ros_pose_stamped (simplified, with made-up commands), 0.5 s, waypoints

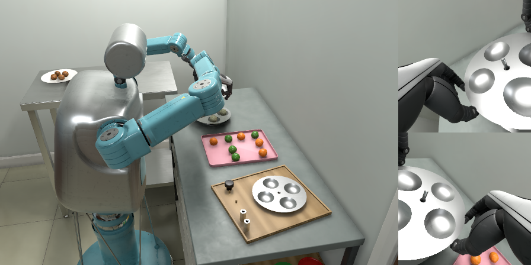R 502 203 149, -3 12 -99, 96 28 1, 22, tips 14 21 124, 15 72 125, 6 43 73. L 458 374 149, 3 -11 -99, -97 -24 -1, 22, tips 14 -22 124, 14 -73 125, 6 -44 72. Base. Camera 211 -1045 793, 13 83 -54, 99 -16 -2
right_pose: {position: {x: 0.5018, y: 0.2030, z: 0.1488}, orientation: {x: -0.601, y: -0.797, z: -0.040, w: 0.049}}
right_gripper: {position: 0.0219}
right_thumb: {thumb_x: 0.0137, thumb_y: 0.0209, thumb_z: 0.1242}
right_index: {index_x: 0.0150, index_y: 0.0721, index_z: 0.1247}
right_middle: {middle_x: 0.0064, middle_y: 0.0434, middle_z: 0.0726}
left_pose: {position: {x: 0.4579, y: 0.3735, z: 0.1488}, orientation: {x: 0.787, y: -0.614, z: 0.047, w: 0.032}}
left_gripper: {position: 0.0217}
left_thumb: {thumb_x: 0.0136, thumb_y: -0.0218, thumb_z: 0.1243}
left_index: {index_x: 0.0144, index_y: -0.0733, index_z: 0.1252}
left_middle: {middle_x: 0.0062, middle_y: -0.0437, middle_z: 0.0721}
base: {forward: 0.0000, left: 0.0000, turn_left: 0.000}

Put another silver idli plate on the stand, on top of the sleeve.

right_pose: {position: {x: 0.5021, y: 0.2049, z: 0.0808}, orientation: {x: -0.602, y: -0.796, z: -0.045, w: 0.044}}
right_gripper: {position: 0.0207}
right_thumb: {thumb_x: 0.0153, thumb_y: 0.0214, thumb_z: 0.1248}
right_index: {index_x: 0.0154, index_y: 0.0715, index_z: 0.1246}
right_middle: {middle_x: 0.0064, middle_y: 0.0433, middle_z: 0.0731}
left_pose: {position: {x: 0.4575, y: 0.3715, z: 0.0788}, orientation: {x: 0.786, y: -0.615, z: 0.055, w: 0.030}}
left_gripper: {position: 0.0201}
left_thumb: {thumb_x: 0.0152, thumb_y: -0.0227, thumb_z: 0.1243}
left_index: {index_x: 0.0156, index_y: -0.0713, index_z: 0.1248}
left_middle: {middle_x: 0.0061, middle_y: -0.0438, middle_z: 0.0720}
base: {forward: -0.0001, left: 0.0000, turn_left: 0.000}
